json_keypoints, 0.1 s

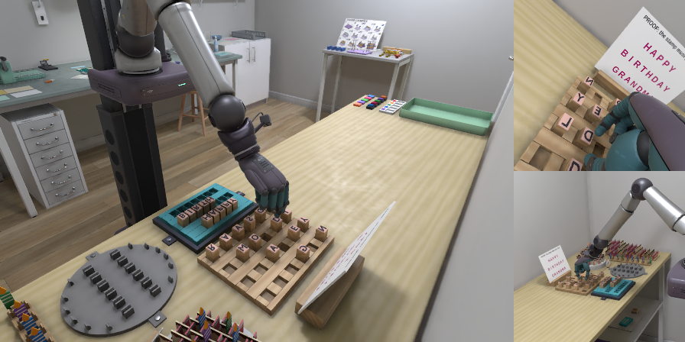R 687 -85 68, 0 0 -100, 100 3 0, 14, tips 15 27 124, 15 67 125, 7 43 73, -10 40 66, -21 40 59. Camera 1024 -537 503, -55 66 -51, 76 65 2
{"arm": {"points": [686.4, -85.4, 188.3, 669.9, -85.7, 68.3, 703.4, -84.6, 68.3], "thumb": [14.7, 26.8, 124.0], "index": [14.9, 67.3, 125.0], "middle": [6.7, 43.3, 73.5], "ring": [-10.1, 40.4, 65.8], "little": [-21.2, 39.6, 58.9]}}

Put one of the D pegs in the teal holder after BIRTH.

{"arm": {"points": [701.6, -80.2, 172.4, 685.5, -80.4, 52.3, 718.4, -79.4, 52.4], "thumb": [14.6, 26.9, 124.0], "index": [14.8, 66.9, 124.9], "middle": [6.6, 43.5, 73.7], "ring": [-10.1, 40.3, 65.3], "little": [-20.9, 39.6, 59.1]}}
